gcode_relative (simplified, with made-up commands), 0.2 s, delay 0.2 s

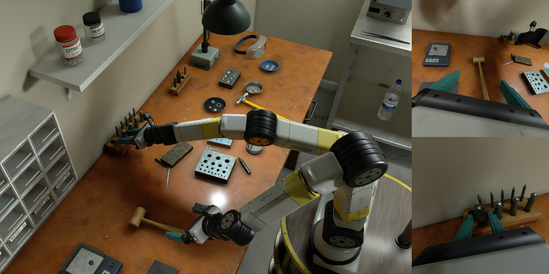R 971 28 58, 86 -5 -51, -6 -100 0, 39. L 533 357 187, 72 -19 -67, -26 -97 0, 110. Camera 173 978 1338, 29 -62 -73, -91 -42 0

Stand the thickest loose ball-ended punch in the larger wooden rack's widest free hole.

T1 G91 G1 X-15.3 Y1.1 Z14.9
T2 G91 G1 X0.0 Y-0.1 Z0.0
